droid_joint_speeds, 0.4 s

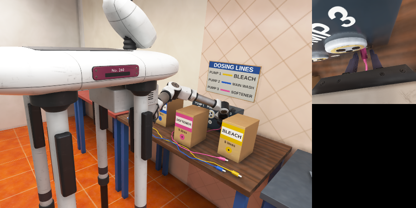R joints -27 102 114 73 108 59 -51, 974 -20 65, 53 22 -82, -1 -96 -26, 34. Torso joints 675. Base. Camera -277 -638 624, 65 70 -30, 74 -67 5

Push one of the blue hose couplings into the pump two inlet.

[-0.06, 0.07, -0.03, 0.14, -0.02, 0.03, -0.01, 0.69, 0.000, 0.000, 0.000, 0.000]
